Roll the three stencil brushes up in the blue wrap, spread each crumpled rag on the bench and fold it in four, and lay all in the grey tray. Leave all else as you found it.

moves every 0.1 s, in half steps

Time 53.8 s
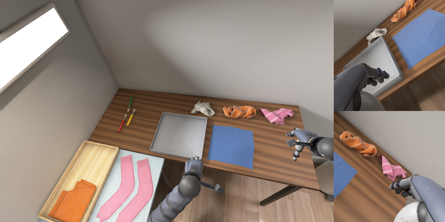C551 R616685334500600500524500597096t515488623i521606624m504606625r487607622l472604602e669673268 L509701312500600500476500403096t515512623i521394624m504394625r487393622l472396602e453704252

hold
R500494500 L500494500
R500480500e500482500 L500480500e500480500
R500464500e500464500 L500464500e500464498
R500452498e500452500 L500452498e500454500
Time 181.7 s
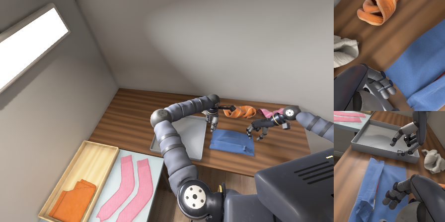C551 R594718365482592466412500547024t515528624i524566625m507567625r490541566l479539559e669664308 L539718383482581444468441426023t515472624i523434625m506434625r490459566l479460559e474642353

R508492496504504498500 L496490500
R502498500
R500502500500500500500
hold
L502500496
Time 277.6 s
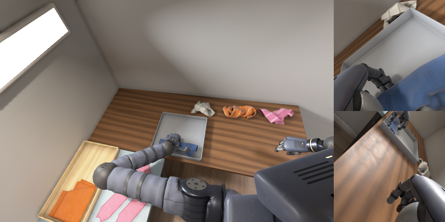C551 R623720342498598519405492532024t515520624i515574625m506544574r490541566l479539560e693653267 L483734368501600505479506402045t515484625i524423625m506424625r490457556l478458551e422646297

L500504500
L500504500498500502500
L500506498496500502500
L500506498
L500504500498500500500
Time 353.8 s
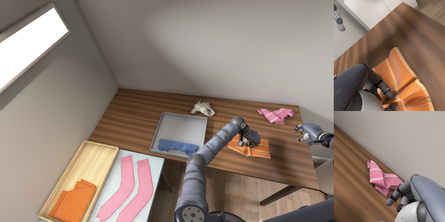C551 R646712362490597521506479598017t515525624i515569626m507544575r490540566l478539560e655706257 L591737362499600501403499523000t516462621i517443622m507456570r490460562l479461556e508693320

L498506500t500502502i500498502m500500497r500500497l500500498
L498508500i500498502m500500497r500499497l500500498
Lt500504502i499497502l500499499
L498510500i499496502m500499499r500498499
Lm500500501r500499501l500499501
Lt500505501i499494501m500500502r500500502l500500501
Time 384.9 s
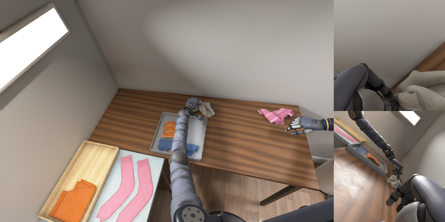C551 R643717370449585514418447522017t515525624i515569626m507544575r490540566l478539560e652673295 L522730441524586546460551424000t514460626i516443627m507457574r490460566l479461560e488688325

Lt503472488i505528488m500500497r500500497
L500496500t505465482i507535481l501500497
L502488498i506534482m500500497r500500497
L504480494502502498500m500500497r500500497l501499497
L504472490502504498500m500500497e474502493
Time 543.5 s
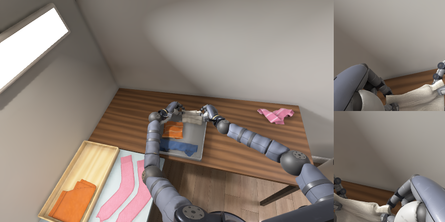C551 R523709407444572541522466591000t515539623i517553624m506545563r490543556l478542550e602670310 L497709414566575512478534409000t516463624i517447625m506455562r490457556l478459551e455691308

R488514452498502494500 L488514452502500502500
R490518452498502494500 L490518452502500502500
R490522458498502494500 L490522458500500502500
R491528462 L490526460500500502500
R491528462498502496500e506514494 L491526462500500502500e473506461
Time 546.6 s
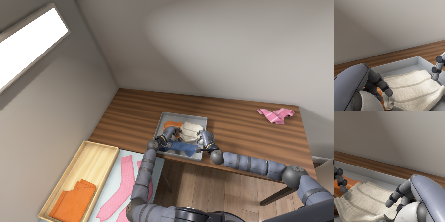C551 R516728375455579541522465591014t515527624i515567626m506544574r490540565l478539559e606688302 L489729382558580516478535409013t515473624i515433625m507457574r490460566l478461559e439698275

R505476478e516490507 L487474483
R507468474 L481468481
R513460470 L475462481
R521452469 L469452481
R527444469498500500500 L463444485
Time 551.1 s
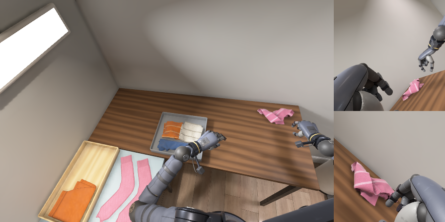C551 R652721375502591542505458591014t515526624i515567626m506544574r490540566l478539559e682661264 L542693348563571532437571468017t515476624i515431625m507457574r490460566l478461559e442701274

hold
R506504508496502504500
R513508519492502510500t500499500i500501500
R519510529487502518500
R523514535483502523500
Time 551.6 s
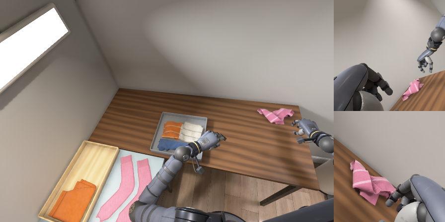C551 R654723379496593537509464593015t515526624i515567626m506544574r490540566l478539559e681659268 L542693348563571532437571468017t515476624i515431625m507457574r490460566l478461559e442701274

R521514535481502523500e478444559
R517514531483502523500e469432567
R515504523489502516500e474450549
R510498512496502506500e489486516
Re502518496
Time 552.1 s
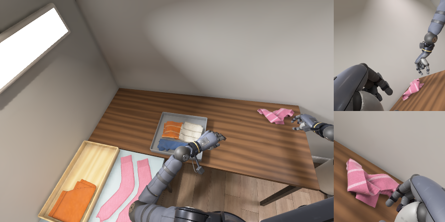C551 R657725386482595526515476596015t515526624i515568626m506544574r490540566l478539559e675647280 L542693348563571532437571468017t515476624i515431625m507457574r490460566l478461559e442701274

Re507530486
Re507532484
Re507536482
Re505538484
Re503536484
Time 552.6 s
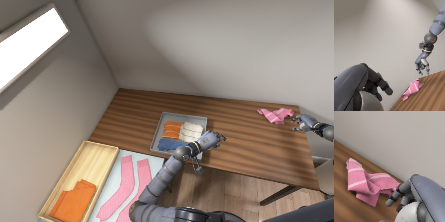C551 R657726385482595526515477596015t515526624i515568626m506544574r490540566l478539559e677656276 L542693348563571532437571468017t515476624i515431625m507457574r490460566l478461559e442701274

Re501534486
R502502500t500499500i500501500e498536488
R508508512494502508500e488528508
R511514524485504517500e475518533
R511518532481502525500t500499500
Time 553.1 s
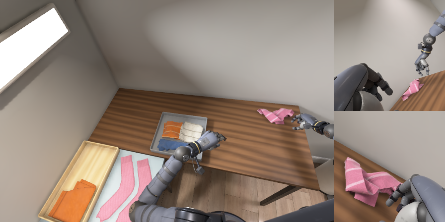C551 R659727387476595521518483597016t515525624i515568626m506544574r490540566l478539559e674664277 L542693348563571532437571468017t515476624i515431625m507457574r490460566l478461559e442701274

R511518532481502525500
R505520530487502518500
R499522528
R493522522
R487518516
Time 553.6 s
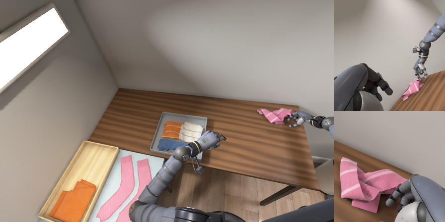C551 R659733395464593512520495598017t515524624i515568626m506544574r490540566l478539559e662669289 L542693348563571532437571468017t515476624i515431625m507457574r490460566l478461559e442701274

R484512511
R482510509
R482508507500500500500
R486506505
R490502504
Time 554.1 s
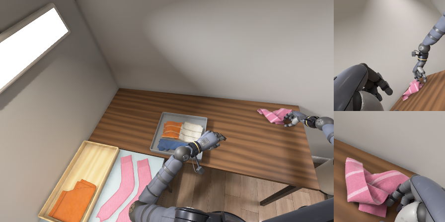C551 R654735397464593512520495598017t515524624i515568626m506544574r490540566l478539559e659671291 L542693348563571532437571468017t515476624i515431625m507457574r490460566l478461559e442701274

hold
hold
hold
hold
R500502500500494500500
R498504500500490500500
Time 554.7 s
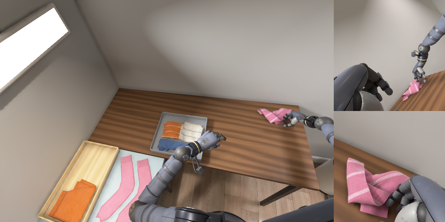C551 R654735397464593512518495598017t515524624i515568626m506544574r490540566l478539559e658671292 L542693348563571532437571468017t515476624i515431625m507457574r490460566l478461559e442701274

R494506502500488500500
R494504502500490500500
R496502500500494500500
hold
hold
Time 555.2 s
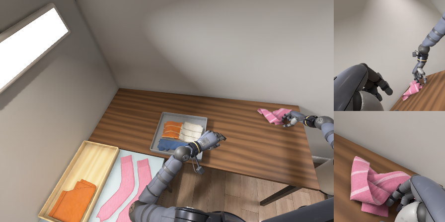C551 R653736397464593509512495599017t515524624i515568626m506544574r490540566l478539559e655672294 L542693348563571532437571468017t515476624i515431625m507457574r490460566l478461559e442701274

hold
R498502500
R498506500
R496508500
R496510500
hold
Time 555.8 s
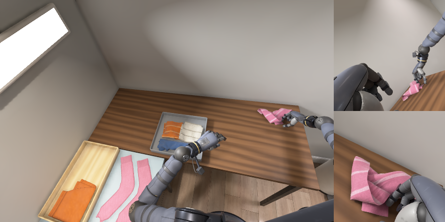C551 R653737397464593509512495599017t515525624i515568626m506544574r490540566l478539559e654672294 L542693348563571532437571468017t515476624i515431625m507457574r490460566l478461559e442701274

hold
Rt501499500
Rt501500500i500499500
R498510502t501505500i500494499m500500499r500500499
Rt501510498i501490497m500500497r500500497l501500498
Rt501516496i502485495
R500508504t501514496i502488496m500500497r500500497l501501497
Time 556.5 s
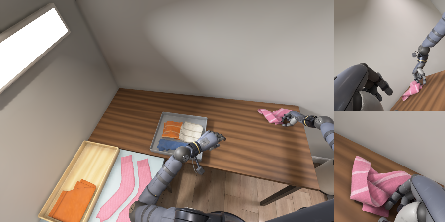C551 R652737397463593509511495599003t516533622i517558623m507544572r490540564l479539558e654672294 L542693348563571532437571468017t515476624i515431625m507457574r490460566l478461559e442701274

Rt501514496i502488496m500500497r500500497
R500502502m500500497r500500497l500500498
R498502502t500506499i500495499m500500497r500500497l500500498
R498506502t498489504i497512505m500500505r500500505l500499504
Rt498494502i498507503r500500505l500499504
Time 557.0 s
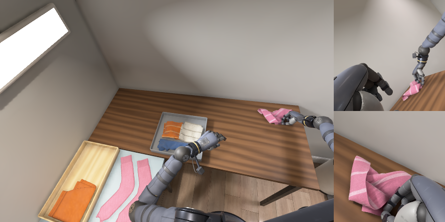C551 R652738398463593510512494599000t517541621i517554623m507544569r490540561l479540555e652673295 L542693348563571532437571468017t515476624i515431625m507457574r490460566l478461559e442701274

R498508502t499500501i500500501m500500502r500501502l500500501
Rt499490503i499506502m500500502r500500502l500500502
Rt499493502i499505501
Rt499491503l500500502
Rt499494502i500501500
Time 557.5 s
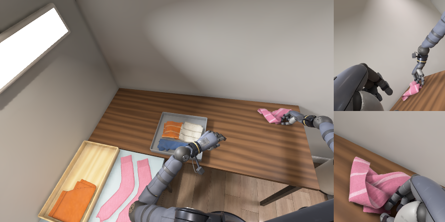C551 R652737399463593510512494599000t516538623i516561625m507543574r490540566l478539560e651672296 L542693348563571532437571468017t515476624i515431625m507457574r490460566l478461559e442701274

R500512500t499500500i501495499m500500499r500500499l500500499
Rt500507498i502488497m500500497r500500497l501500497
Rt500513495i502483494
Rt500511496i502488495m500500497r500500497l501501497
Rt499505499i501496499m500500497r500500497l501500497
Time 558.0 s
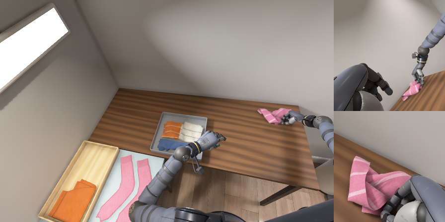C551 R652738399463593509512495599000t517542621i517551623m507544571r490540563l479540557e650673297 L542693348563571532437571468017t515476624i515431625m507457574r490460566l478461559e442701274

Rt499500501i500501501m500500497r500500497l500500498
R498510500m500500497r500500497l500500498
Rt498502500i500497499m500500497r500500497l500500498
Rt499503499i501496498m500500497l500501498
Rt498494502i499504501m499500507r500500507l500499506
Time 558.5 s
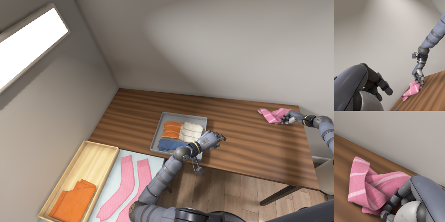C551 R652737399463593510512494599000t517542622i517553624m507544567r491540559l479540553e650672297 L542693348563571532437571468017t515476624i515431625m507457574r490460566l478461559e442701274

R500510502t499499501i500500501m499500507r499500507l500499506
Rt499505499i501493498m500500503r499501503l500500503
Rt500513495i503485494m500500497r500500497l501501498
R498512500t500514495r500500497
Rt501521491i503480490m500500497r500500497l501500498
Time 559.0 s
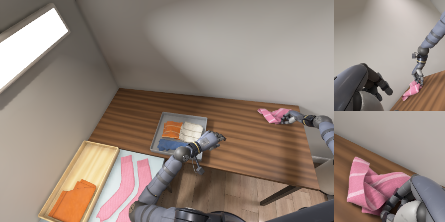C551 R652737399463593510512494599000t517542622i519552624m506543570r490540562l479540556e650672297 L542693348563571532437571468017t515476624i515431625m507457574r490460566l478461559e442701274

R500510502t502524488i503476487m500500497r500500497l500500498
Rm500500497l500500498
Rt501524488m500500497r500501497l500500498
Rm500500497l500501498
Ri505476487r500501498l500501498
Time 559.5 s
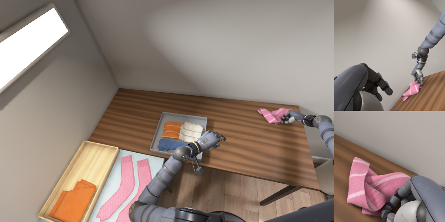C551 R652737399463593510512494599000t517543622i517552624m506544565r490541558l479540553e649672298 L542693348563571532437571468017t515476624i515431625m507457574r490460566l478461559e442701274

Rm500501498r500501498l500501498
hold
Rm500501498r500501499l500501499
Rr499502499
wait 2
R502504496
R502494492
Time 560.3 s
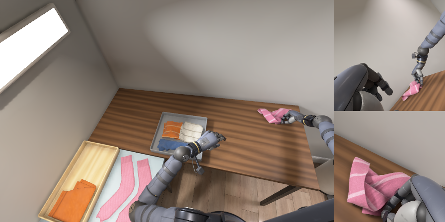C551 R652737399464593509512495599000t516543622i517552624m506545562r490543556l478542551e649672297 L542693348563571532437571468017t515476624i515431625m507457574r490460566l478461559e442701274

R503482486502498500500t502524488
R503470482508498500500t502521490i504478489
R501466476510500498500t503523489i505476488
R501468476512500498500t499498502i499501501m500499512r500497510l501497509
R501480484508498500500t499499502i500499501
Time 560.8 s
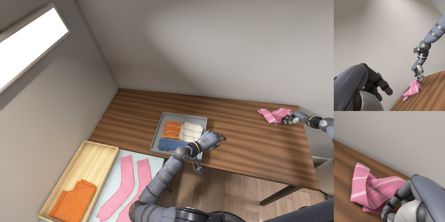C551 R653730394465592516511487599000t515542624i516553625m506543569r490541561l479539556e664671286 L542693348563571532437571468017t515476624i515431625m507457574r490460566l478461559e442701274

Rt500501500i501498499
Rt501515494i503484493m500500501r500501500l500501500
R500500500500500500500t503525489i505475488m500500497r500500498l501500498
R500500500504496498500t502520491i503480491l501500498
R502500500508490496500t501508497i501492497m500499500r500500501l501500500
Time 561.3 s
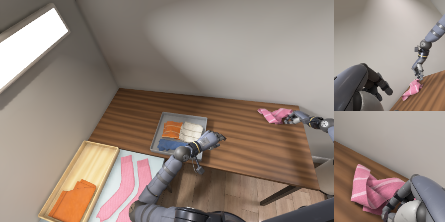C551 R653730394464592517509486599000t514543624i517552625m506544571r490540563l479539558e665671285 L542693348563571532437571468017t515476624i515431625m507457574r490460566l478461559e442701274

R502500500514482493500t501493500i500506500m500500503r500500502l500500502
R502500500520476491500t500493500i499506501
R502502500522474491500t500487500i499512501
R504502500522472489500t500495501i499505501r500500501
R504502500522472489500t500490501i499510500
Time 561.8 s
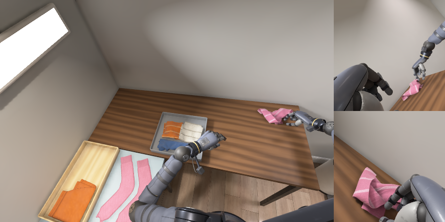C551 R654730395467591526484467593006t515532624i516562626m506544574r490540566l479539560e662677284 L542693348563571532437571468017t515476624i515431625m507457574r490460566l478461559e442701274

R502502500522472489500t500498501i499502500
R502500500520476491500t500493500i499508500
R502500500516480493500
R502502498510488496500
R500500500504496498500
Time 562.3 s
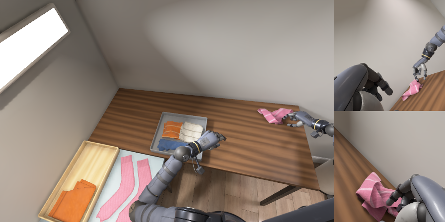C551 R654730395468588534467456583017t514525624i515570626m506544574r490540566l479539560e658680287 L542693348563571532437571468017t515476624i515431625m507457574r490460566l478461559e442701274

hold
hold
R496502504504504500500i500499500
R492506510510508500500t500501500
R492510512514510501500
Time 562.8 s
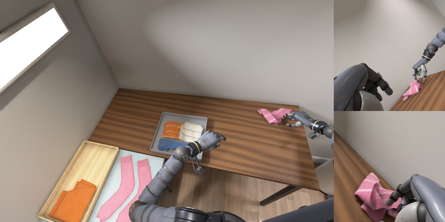C551 R653731396469587539470452583017t514525624i515569626m506544574r490540566l479539560e658682286 L542693348563571532437571468017t515476624i515431625m507457574r490460566l478461559e442701274

R492508512514512503500
R490508510514512503500
R490510510514510501500i500498499
R490512510514508499500t501504499i501494498m500500499r500500499l500500499
R490510510516504499500t500503500i500496500m500499500r501500500l501500500
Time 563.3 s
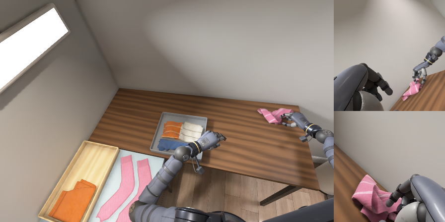C551 R651733400473581553478441578013t515527624i516566625m506544574r490540566l479539559e655689283 L542693348563571532437571468017t515476624i515431625m507457574r490460566l478461559e442701274

R492510510520502501500t500504500r501500500l501500500
R490510510522502503500t500506501i500498501m500500501r500500501l500500501
R488508510520508503500t500503500i500495500
R488508510516512503500t500504500i500494500
R492506506506510500500t500505500i501494500
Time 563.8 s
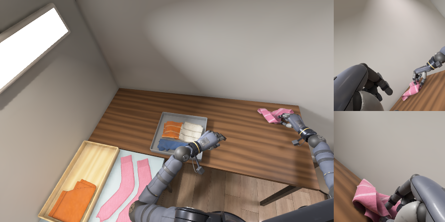C551 R648735403475570567484429568003t515534624i515560626m506543575r490540566l479539560e647695283 L542693348563571532437571468017t515476624i515431625m507457574r490460566l478461559e442701274

R496504504494504498500i501493500
Rt500503500i501493499
Rt500504500i501493499
Rt500504500i501494499
Rt500504500
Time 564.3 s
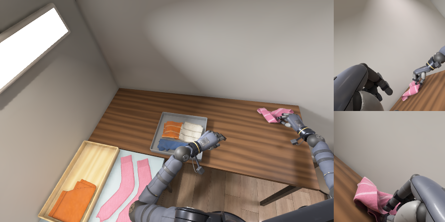C551 R648735403476573564483431571000t515538625i517553626m506543575r490540566l479539560e647695283 L542693348563571532437571468017t515476624i515431625m507457574r490460566l478461559e442701274

Rt500506500i501495499
Rt500507499i501494498
Rt500508499
R500500500t501509497i501491497m500500499r500500499l500500499
Rt502520492i503480492m500500497r500500497l501500497
Rt504530485i506469484
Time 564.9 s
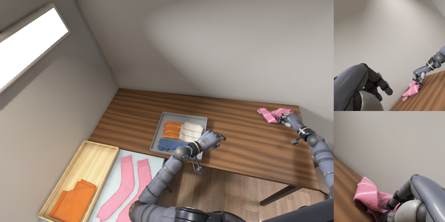C551 R648735403476573565483431571000t515540625i517553626m506544573r490540565l479539559e647695283 L542693348563571532437571468017t515476624i515431625m507457574r490460566l478461559e442701274

Rt504533483i506467482m500500497r500500497l501500497
Rm500500497r500500497l501500497
Rm500500497r500500497
Rm500500497r500500497l500500498
Rm500500497r500500497l500500498
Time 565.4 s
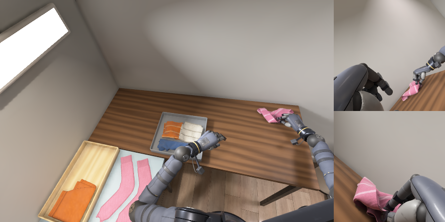C551 R648735403476573565483431571000t515541625i517551626m506544569r490540561l479539555e647695283 L542693348563571532437571468017t515476624i515431625m507457574r490460566l478461559e442701274

Rm500500497l500500498e490506502
Rm500500497r500501497l500501498e484510501
R498500500m500500497e482512503
Rl500501499e480510503
R500498500m500501498r499501499l500501499
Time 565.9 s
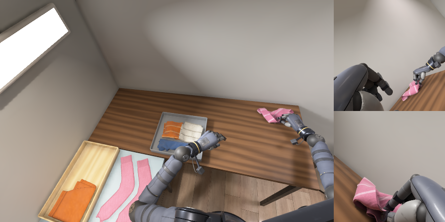C551 R648735403476573565483431571000t515541625i517551626m506544564r490541557l479540552e643697284 L542693348563571532437571468017t515476624i515431625m507457574r490460566l478461559e442701274

R500492498e494508496
R502480496m500501499r500502499l500501499
R500468492
R498458490
R494454488498502500500
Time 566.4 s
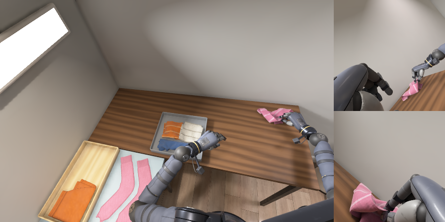C551 R648729402476573564483432571000t515541625i517551626m506545563r490543556l478541551e645700279 L542693348563571532437571468017t515476624i515431625m507457574r490460566l478461559e442701274

R493448486496504500500
R487442481494504500500
R479436481494504500500
R473436479496504502500
R469434477496506502500
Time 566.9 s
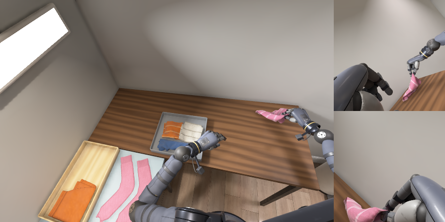C551 R644714397479576562485435574000t516541625i517551626m506545563r490543556l478541551e659696271 L542693348563571532437571468017t515476624i515431625m507457574r490460566l478461559e442701274

R467432475494506500500
R469432477492504500500
R471434477492504502500
R471434477494506500500
R469436477494506500500
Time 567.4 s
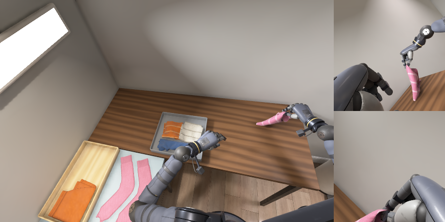C551 R636696390483579559488439579000t516542625i517551626m506545563r490543556l478541551e662695268 L542693348563571532437571468017t515476624i515431625m507457574r490460566l478461559e442701274

R465436479494504500500
R463436479494502500500
R461436477494502500500
R459434476494504500500
R459434478496504500500
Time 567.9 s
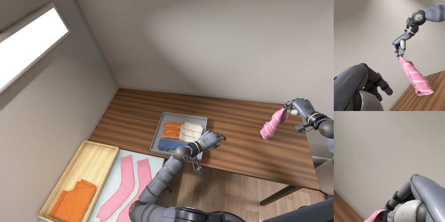C551 R627681385485582555491443582000t516542625i517552626m506545563r490543556l478541551e660693273 L542693348563571532437571468017t515476624i515431625m507457574r490460566l478461559e442701274

R457436478496504500500
R457438478494504500500
R457438478494504500500
R457438480496502500500
R457440480496502500500
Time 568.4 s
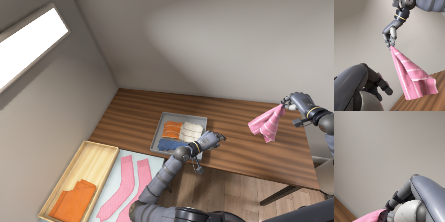C551 R615662378487584552494447584000t516542625i517552626m506545563r490543556l478541551e657687282 L542693348563571532437571468017t515476624i515431625m507457574r490460566l478461559e442701274

R455440480496504500500
R453440480496504500500
R451440482
R451442482498502500500
R455446484498504500500
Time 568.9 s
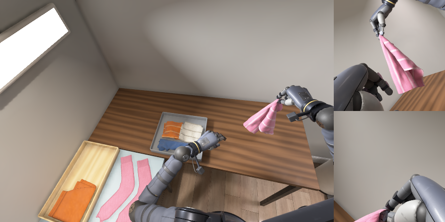C551 R602647373489586550496449586000t516542625i517552626m506545563r490543556l478541551e650678294 L542693348563571532437571468017t515476624i515431625m507457574r490460566l478461559e442701274

R464456487498504500500e487454532
R474470491498502500500e495462520
R488486496
hold
hold
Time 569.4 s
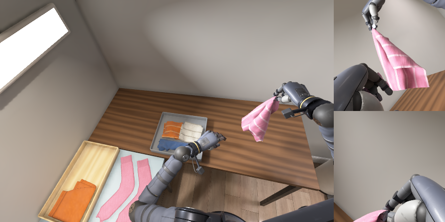C551 R596640371490586550498450587000t516542625i517552626m506545563r490543556l478541551e648671299 L542693348563571532437571468017t515476624i515431625m507457574r490460566l478461559e442701274

hold
hold
hold
hold
hold
